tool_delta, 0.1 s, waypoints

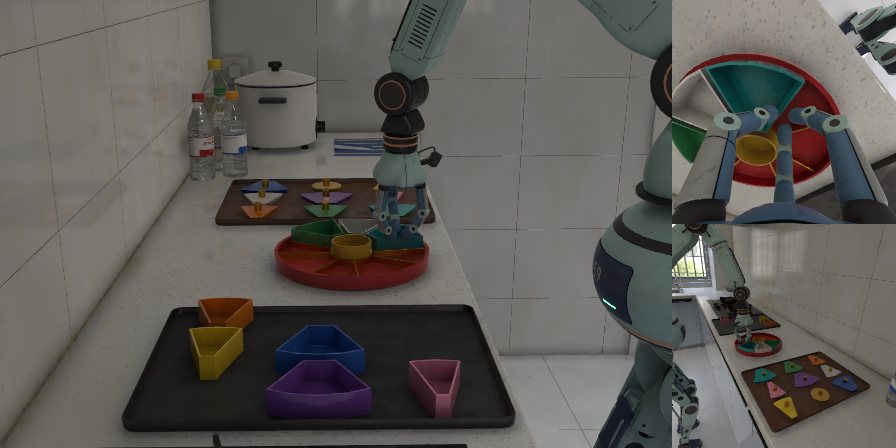R 107 454 1385, -1 100 6, 18 6 -98, 14, tips 0 -17 146, 11 9 146, -13 8 145. Base. Camera 514, 0 30 95, 100 1 0

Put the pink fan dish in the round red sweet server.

R484577477498501526511t500495500i507502501m495501501 B500500500
